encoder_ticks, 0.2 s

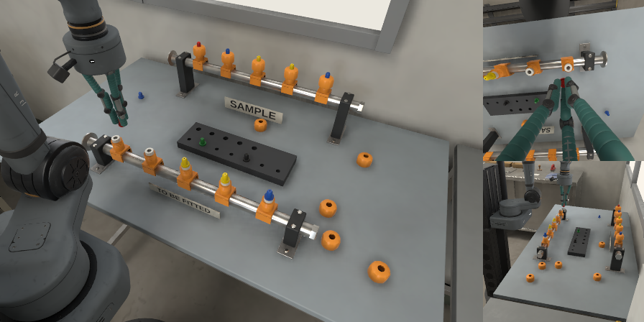R joints -33 23 -12 120 -25 85 -50, 399 120 157, 1 -1 -100, -58 81 -1, 11. Torso joints 675. Base. Camera -3 -379 600, 64 30 -71, 43 -90 1
1672,2312,1915,3411,1763,3015,1477,11,675,0,0,2048

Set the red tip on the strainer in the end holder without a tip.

1657,2316,1909,3417,1774,3015,1484,9,676,0,0,2048
